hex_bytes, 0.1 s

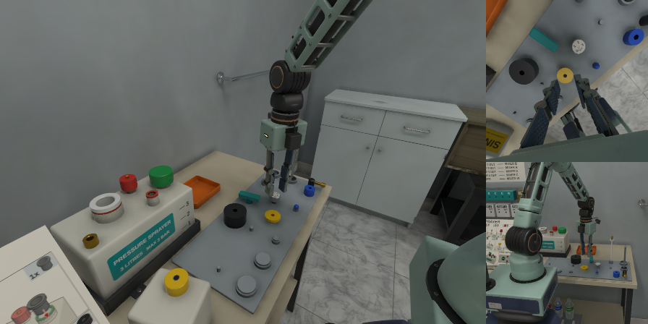R 102 354 529, 0 100 -1, 88 0 47, 32. Base. Camera 1232, 2 47 88, 100 -3 0

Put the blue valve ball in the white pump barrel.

7EE9038987F27F67E9C3D800800800
